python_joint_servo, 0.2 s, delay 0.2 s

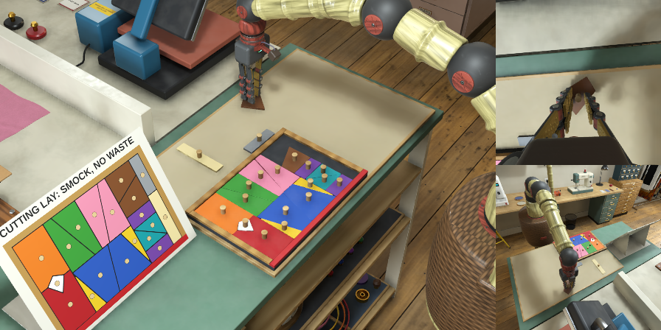R joints -2 54 15 46 0 65 -1, 834 26 46, 0 0 -100, 4 -100 0, 25. Torso joints 243. Base. Camera -300 1231 1354, 50 -52 -69, -73 -69 -1
arm.servo_j([-0.031, 0.945, 0.267, 0.794, 0.003, 1.133, -0.013])
arm.gripper.move(0.025)
torso.move(0.243)
base.move(0.000, 0.000, 0.000)

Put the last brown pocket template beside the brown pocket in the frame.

arm.servo_j([-0.031, 0.946, 0.266, 0.793, 0.003, 1.135, -0.011])
arm.gripper.move(0.000)
